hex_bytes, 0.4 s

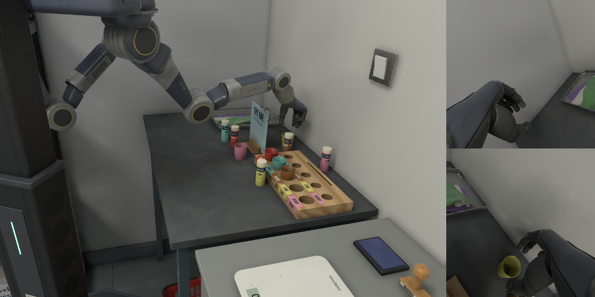R 263 505 1244, -3 100 4, 79 0 61, 60, tips 15 9 125, 24 84 125, 6 84 126, -10 40 66, -21 39 60. L -249 339 1373, 31 89 34, -20 41 -89, 28, tips 15 -25 125, 21 -68 126, 4 -68 125, -12 -69 121, -27 -71 109. Base. Camera 1451, 1 44 90, 100 -3 0

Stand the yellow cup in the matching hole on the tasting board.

7F47FC9AB8008008005F3800800800800800800800800800800800800800800800800800800800800800B4A800800800800800800800800800800800800800800800800800800
